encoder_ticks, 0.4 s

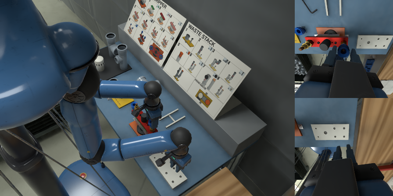R joints 40 -9 114 0 -106 -40, 309 -407 163, 0 0 -100, 1 -100 0, 19. L joints -51 24 73 0 -97 31, 394 -177 162, 0 0 -100, -34 -94 0, 46. Torso joints 795. Base. Camera -120 -689 1204, 44 47 -77, 72 -69 0
2502,1949,3351,2048,846,1588,19,1465,2323,2878,2049,945,2403,46,795,0,0,2048

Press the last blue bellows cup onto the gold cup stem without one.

2501,1949,3351,2047,846,1589,19,1500,2295,2981,2050,871,2396,52,795,0,0,2048
